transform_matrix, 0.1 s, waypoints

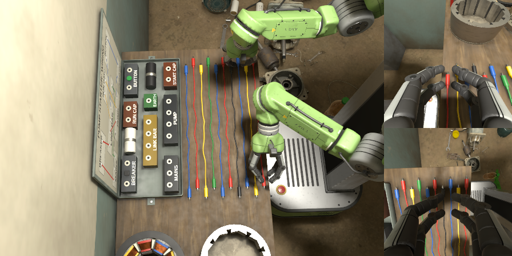R 376 -183 99, 0 -17 -99, -100 0 0, 12, tips 18 -14 147, 18 14 147, -18 14 147, -18 -14 147. L 314 196 56, 0 71 -71, 100 0 0, 13, tips 18 15 147, 18 -14 147, -18 -14 146, -18 14 147. Base. Camera 522 465 1274, 1 -33 -94, -100 3 -2
right matrix: -0.005 -1.000 0.001 0.376 -0.985 0.005 -0.171 -0.183 0.171 -0.002 -0.985 0.099; gripper: 0.012; thumb: 0.018 -0.014 0.147; index: 0.018 0.014 0.147; middle: -0.018 0.014 0.147; ring: -0.018 -0.014 0.147
left matrix: 0.005 1.000 0.001 0.314 0.707 -0.004 0.708 0.196 0.708 -0.002 -0.707 0.056; gripper: 0.013; thumb: 0.018 0.015 0.147; index: 0.018 -0.014 0.147; middle: -0.018 -0.014 0.146; ring: -0.018 0.014 0.147
base: 0.000 0.000 0.000

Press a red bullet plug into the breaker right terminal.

right matrix: -0.005 -1.000 0.001 0.377 -0.985 0.005 -0.170 -0.183 0.170 -0.002 -0.985 0.099; gripper: 0.013
left matrix: 0.006 1.000 0.000 0.312 0.706 -0.005 0.708 0.195 0.708 -0.004 -0.706 0.038; index: 0.018 -0.015 0.147; middle: -0.018 -0.015 0.147; ring: -0.018 0.015 0.147
base: -0.001 0.001 0.000
